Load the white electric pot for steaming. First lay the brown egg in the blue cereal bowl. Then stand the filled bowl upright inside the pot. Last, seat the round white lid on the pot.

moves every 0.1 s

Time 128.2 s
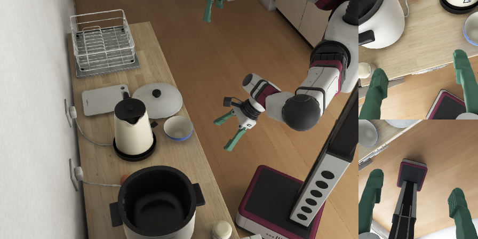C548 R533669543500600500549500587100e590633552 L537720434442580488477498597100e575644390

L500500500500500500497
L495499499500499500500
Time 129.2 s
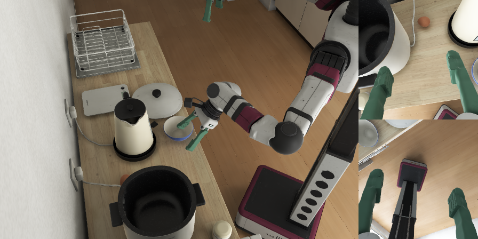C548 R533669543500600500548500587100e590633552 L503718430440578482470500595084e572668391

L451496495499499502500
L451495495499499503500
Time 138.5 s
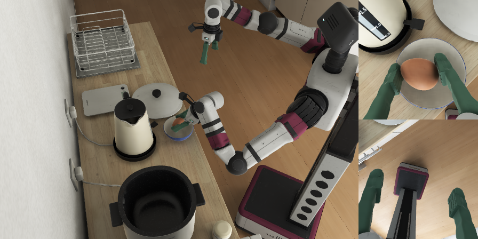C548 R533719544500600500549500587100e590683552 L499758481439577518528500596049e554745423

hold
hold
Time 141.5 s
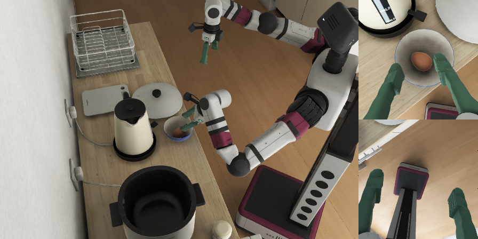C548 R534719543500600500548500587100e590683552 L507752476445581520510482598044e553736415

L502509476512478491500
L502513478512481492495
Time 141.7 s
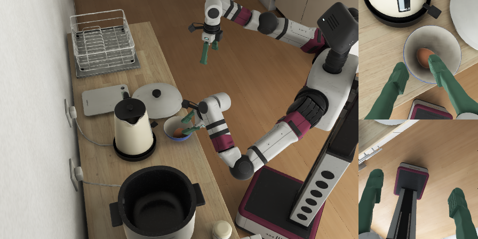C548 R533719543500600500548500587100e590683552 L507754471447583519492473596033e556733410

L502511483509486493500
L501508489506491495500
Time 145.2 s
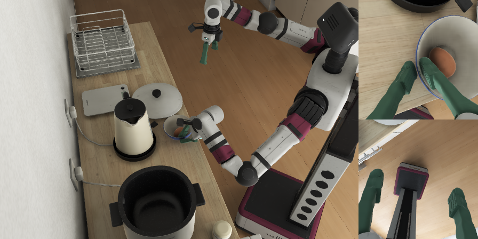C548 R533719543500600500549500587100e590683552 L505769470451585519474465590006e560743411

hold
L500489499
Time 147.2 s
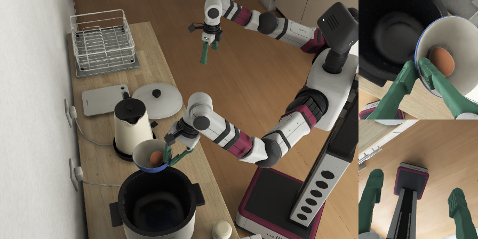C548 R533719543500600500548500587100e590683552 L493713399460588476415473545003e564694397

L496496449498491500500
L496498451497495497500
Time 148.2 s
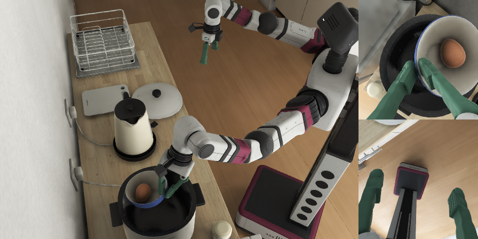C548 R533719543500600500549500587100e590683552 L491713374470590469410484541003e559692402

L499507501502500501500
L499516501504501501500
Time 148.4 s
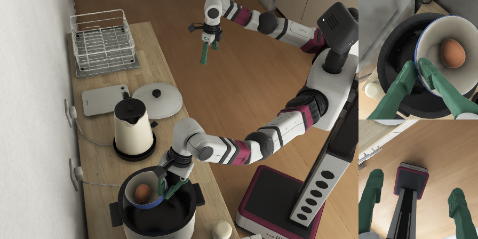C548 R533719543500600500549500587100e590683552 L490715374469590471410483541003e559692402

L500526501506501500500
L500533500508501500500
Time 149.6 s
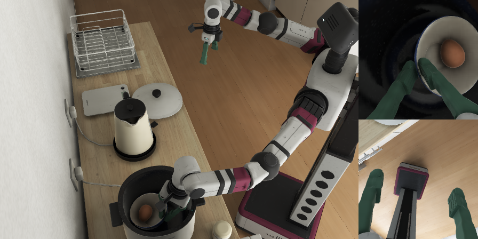C548 R533719543500600500548500587100e590683552 L490750374469593480411479540003e566706394

L501505501
L501501501
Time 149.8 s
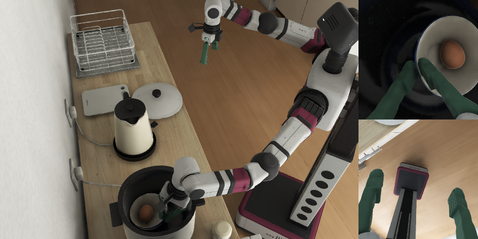C548 R533719543500600500548500587100e590683552 L490751374469593480411479540003e565707394

hold
hold
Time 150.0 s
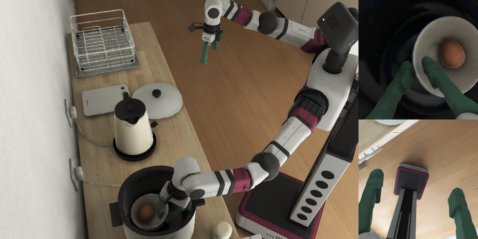C548 R533719543500600500548500587100e590683552 L490751374469593480411479540018e566707394

hold
hold
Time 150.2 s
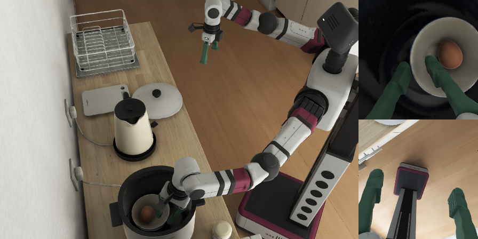C548 R533719543500600500548500587100e590683552 L490751374469593480411479540023e566707394

hold
hold
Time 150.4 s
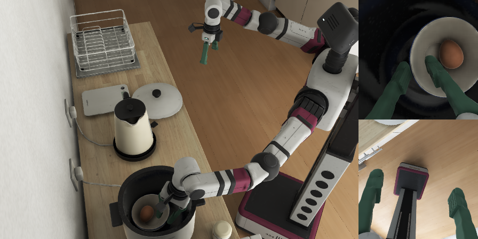C548 R533719543500600500548500587100e590683552 L490751374469593480411479540023e566707394

hold
hold
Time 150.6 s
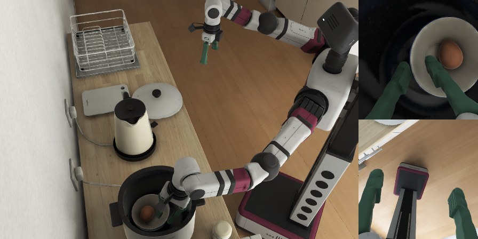C548 R533719543500600500548500587100e590683552 L490751374469593480411479540023e566707394

hold
L501489501
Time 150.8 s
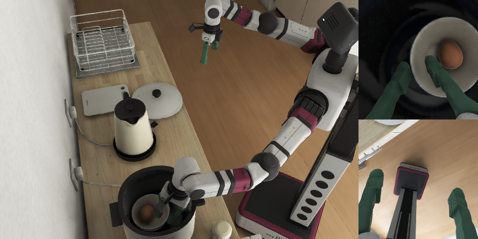C548 R533719543500600500548500587100e590683552 L490751374469593481411479540023e566707394

L502477502
L504464502
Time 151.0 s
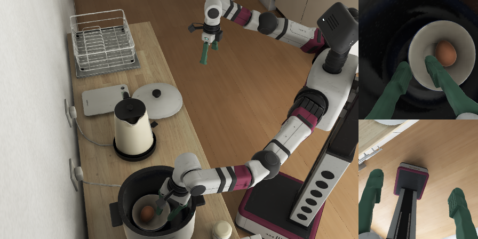C548 R533719543500600500549500587100e590683552 L491744375469593481411479540023e566705394

L505454503
L503450507
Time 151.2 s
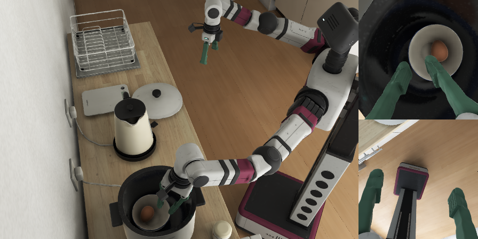C548 R534719543500600500549500587100e590683552 L492733375469593480411478540023e565700395

L500452514500500500504
L491462527499501500500
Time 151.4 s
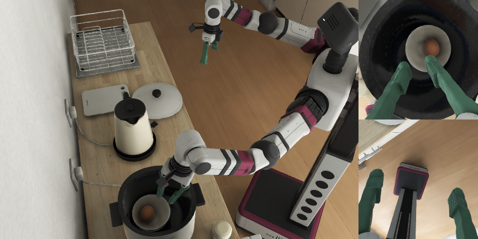C548 R534718543500600500548500587100e590683552 L491723379468593481411478541023e563696398

L483474540499503501507
L478483548498505502500
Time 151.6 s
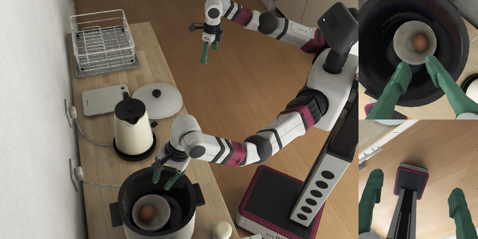C548 R533719543500600500548500587100e590683552 L487718389467592481413478543027e558696402

L478489550497506503509
L481494551497507503500
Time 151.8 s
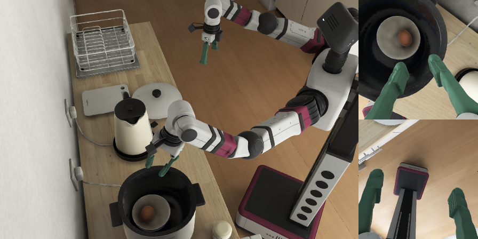C548 R533719543500600500549500587100e590683552 L482716400464591480415477548033e554697407

L485498552498510503504
L490503553498513504500
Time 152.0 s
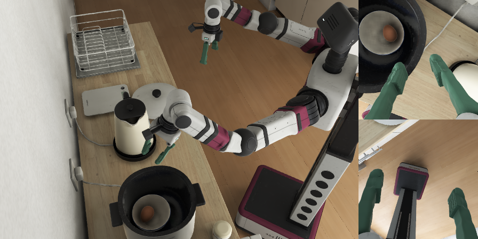C548 R533719543500600500549500587100e590683552 L479716412460590482420476556037e550700411

L494508554497515504503
L500512554496518504500
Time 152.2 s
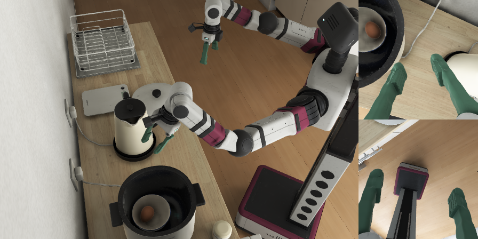C548 R533719543500600500548500587100e590683552 L478718424455588484428475565040e548703413

L504515553496521504503
L507518552497522504500
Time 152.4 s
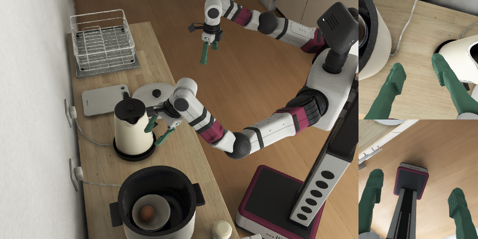C548 R533719543500600500548500587100e590683552 L479722436450586488441476577043e547708414

L509520551497523504503
L509520551497523504500
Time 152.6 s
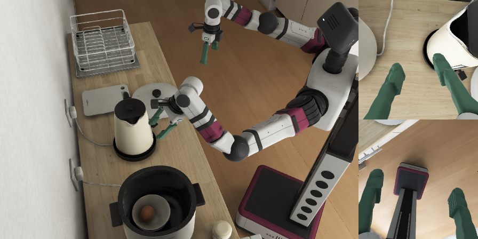C548 R534719543500600500548500587100e590683552 L481726447445583495456476587046e547713415

L507520552497522504503
L505520553497521504500
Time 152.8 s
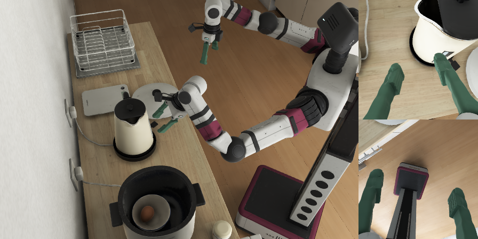C548 R534719543500600500548500587100e590683552 L483730458442581502471477593049e546718418

L504520553497520504503
L502518553497519504500
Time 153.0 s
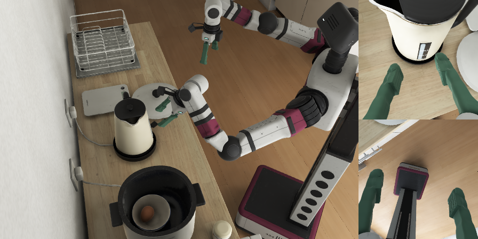C548 R533719543500600500548500587100e590683552 L483735470440580508486479597052e544724424

L500518553497518504504
L500518553497519504500
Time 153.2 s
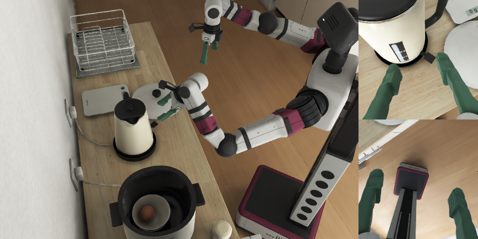C548 R533719543500600500549500587100e590683552 L483739482439578515500482598056e543730432

L499517552497520505504
L498517552497521505500
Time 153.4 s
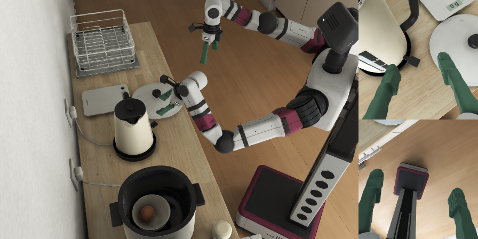C548 R533719543500600500549500587100e590683552 L483742494440576522516485597060e543734439

L497517553496522505504
L497517553496523506500
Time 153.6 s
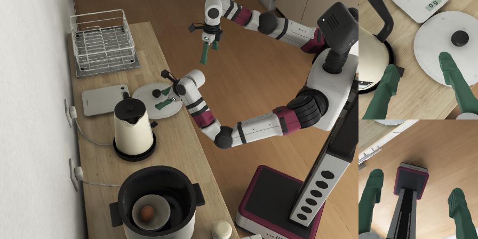C548 R533719543500600500548500587100e590683552 L482746506441575530533489594063e543738447

L497517552496524506503
L496516549497524506500
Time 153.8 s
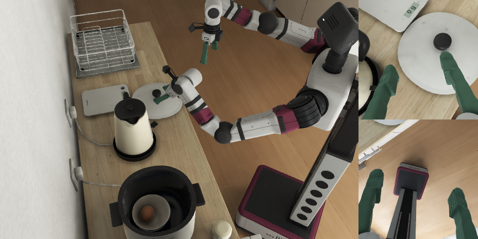C548 R533719543500600500548500587100e590683552 L481750517444574538550494586066e544740455

L496514544497522506500
L497511533498517505500
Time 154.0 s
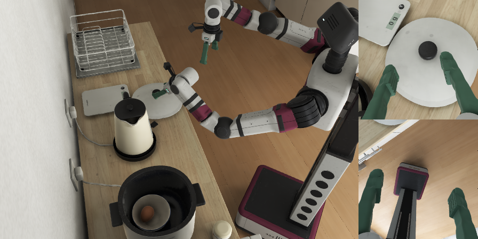C548 R533719543500600500549500587100e590683552 L481753527448573545564498577066e545740461

L498507521499511503500
L499503509499506502500
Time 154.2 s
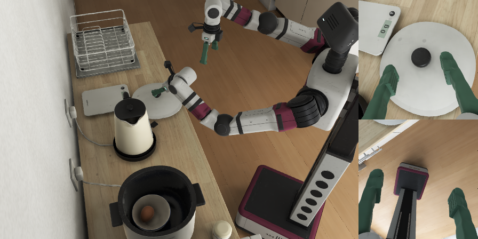C548 R533719544500600500549500587100e590683552 L480754531450572547569500573066e545740464

L500500502
hold
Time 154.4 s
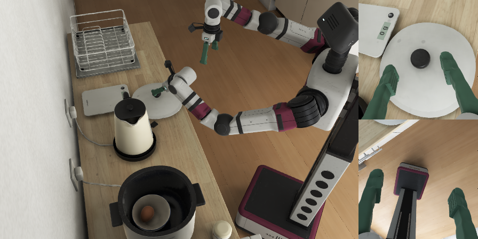C548 R533719543500600500548500587100e590683552 L480754531450572548569501572066e545740464

hold
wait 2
L500501500
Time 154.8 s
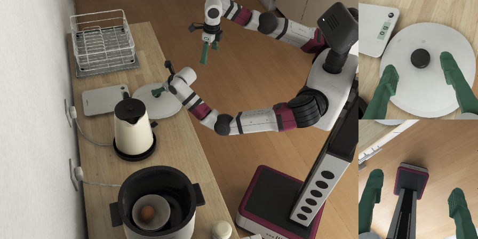C548 R533719543500600500548500587100e590683552 L480754531450572548569501572066e545740464

L499501499
hold
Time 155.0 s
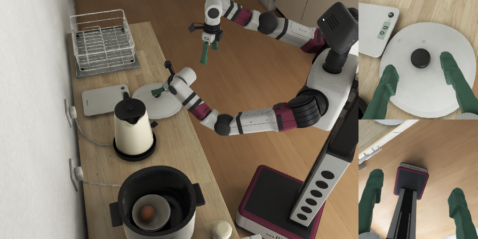C548 R533719543500600500548500587100e590683552 L480755531450572548569501572066e545740464

hold
hold
L497508504
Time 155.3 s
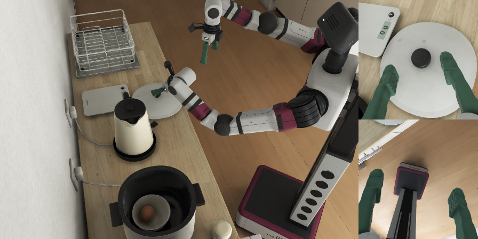C548 R533719543500600500548500587100e590683552 L480755530450572548569501572066e545740464

L494517509500500500496
L491522512
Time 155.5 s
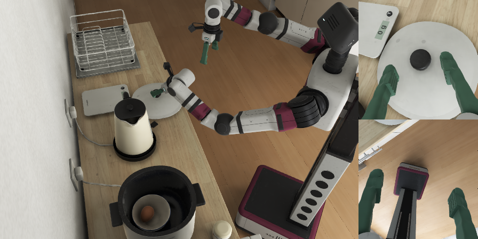C548 R534719543500600500548500587100e590683552 L479758532450572548569500572066e546740466

L489523512500500500494
L490520510
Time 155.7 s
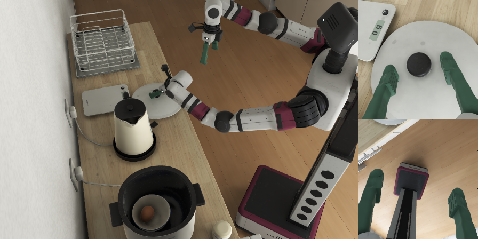C548 R533719543500600500549500587100e590683552 L476764535450572548569500572065e546739469

L492514507
L496507504
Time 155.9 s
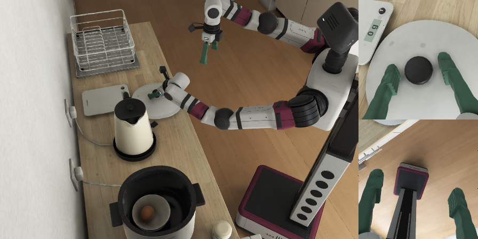C548 R533719543500600500549500587100e590683552 L474767537450572548570500572060e546738471

L499501501
hold
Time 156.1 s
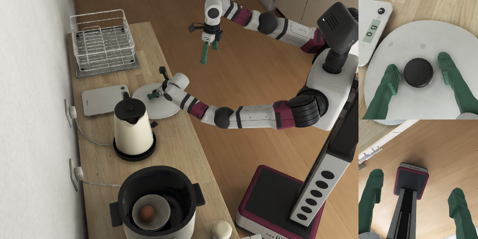C548 R533719543500600500549500587100e590683552 L474768537450572548570500572060e546738471

L500500499500500500460
L500500500500500500460
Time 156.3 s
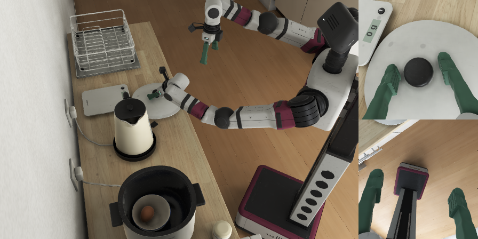C548 R533719543500600500548500587100e590683552 L474768537450572548569500572060e546738471

L500500500500500500460
hold
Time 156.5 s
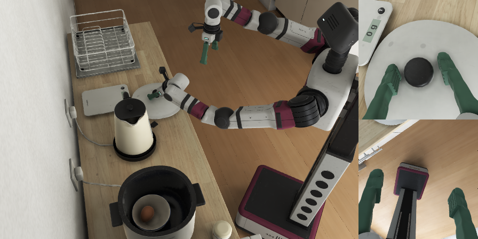C548 R533719543500600500548500587100e590683552 L474768537450572548569500572056e546738471

L500499500500500500460
L500499500500500500460
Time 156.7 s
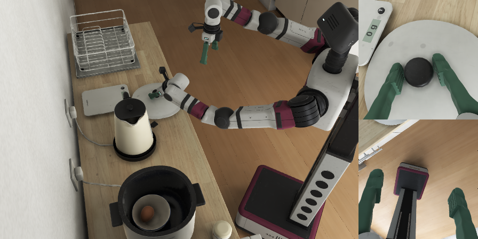C548 R533719543500600500548500587100e590683552 L474768537450572548569500572042e546738471

L500499500500500500460
L500499500500500500490
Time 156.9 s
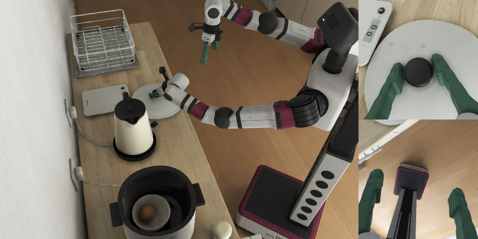C548 R533719543500600500548500587100e590683552 L474768537450572548570500572041e546738471

L500499500500500500490
L500499500500500500490
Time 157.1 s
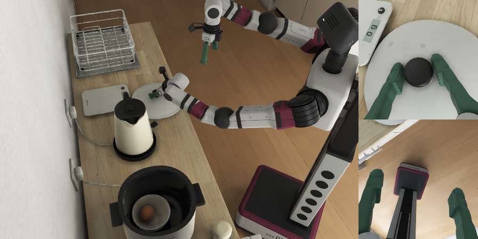C548 R533719543500600500548500587100e590683552 L474768537450572548569500572041e546737471

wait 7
L501498500
hold
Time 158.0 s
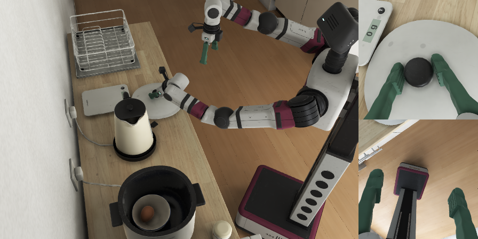C548 R533719543500600500548500587100e590683552 L474768537450572548569500572041e546737471

hold
hold
L501488500
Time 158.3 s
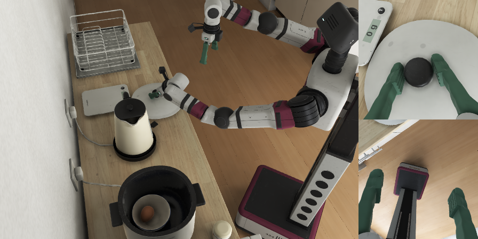C548 R533719543500600500548500587100e590683552 L474768537450573548569500572041e546737471

L502476499
L504463496501502501500
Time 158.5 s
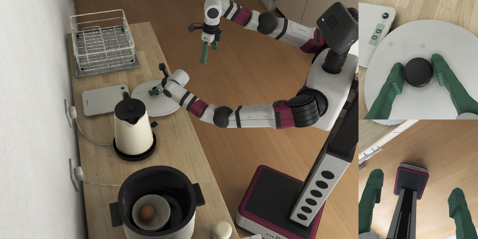C548 R533719544500600500548500587100e590683552 L474761537450572548570500572041e545736471

L508454493501504501500
L510447490
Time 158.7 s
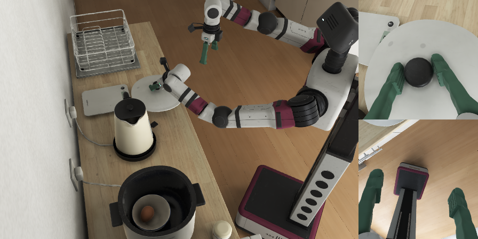C548 R533719543500600500548500587100e590683552 L476751535451572550572500570040e543734469

L511446488
L511446487500500500500
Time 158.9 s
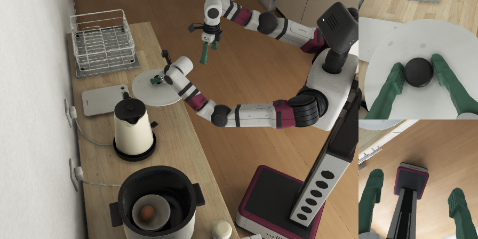C548 R533719543500600500548500587100e590683552 L478739532451572550572500570040e542730467

L512447486
L512447484
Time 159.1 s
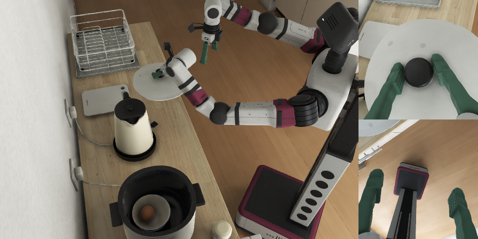C548 R533719543500600500548500587100e590683552 L480728529451572550572500570040e540725465

L512448482500499500500
L510450477500498500500
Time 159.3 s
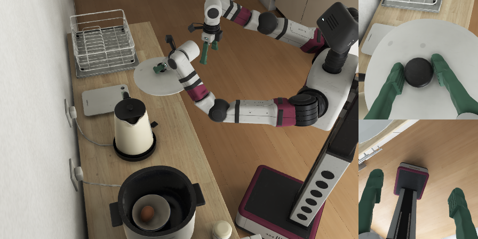C548 R533719543500600500548500587100e590683552 L483717525451572549571500570040e538719463

L508453472500497500500
L506457465500494500500
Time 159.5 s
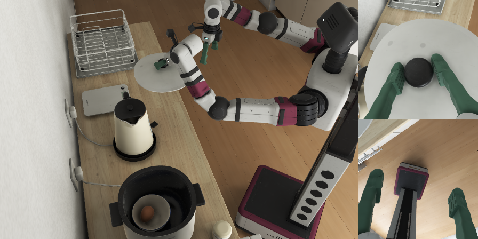C548 R533719543500600500548500587100e590683552 L484707518450572548569500573040e537713460

L503463458500491500500
L500472453500488501500
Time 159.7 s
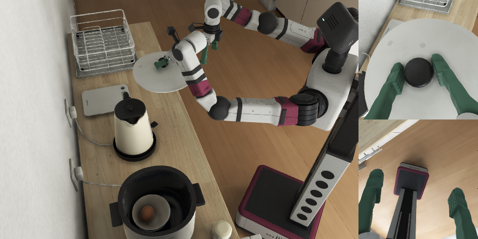C548 R533719543500600500548500587100e590683552 L484700508446572544563500578040e536708455

L497479448500486500500
L494486446500484500500
